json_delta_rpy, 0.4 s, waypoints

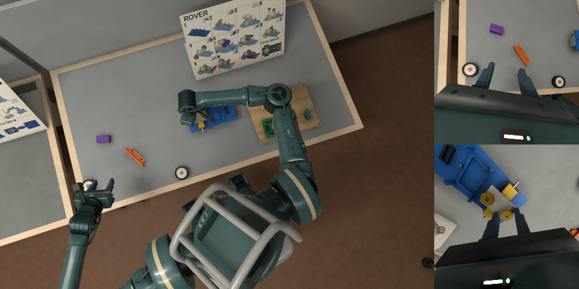R 482 -74 888, -1 0 -100, -72 69 0, 31. L 402 332 973, 56 -25 -79, -41 -91 0, 50. Base. Camera 167 -7 2008, 15 -9 -99, -49 -87 0

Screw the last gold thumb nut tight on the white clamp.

{"right": {"position": {"x": 0.4, "y": 0.1, "z": 0.3}, "rotation": {"roll": 0.0, "pitch": 0.0, "yaw": -0.2}, "grip": 0.14}, "left": {"position": {"x": 0.3, "y": -0.4, "z": -0.4}}, "base": {"forward": -0.3, "left": -0.1, "turn_left": 0.0}}
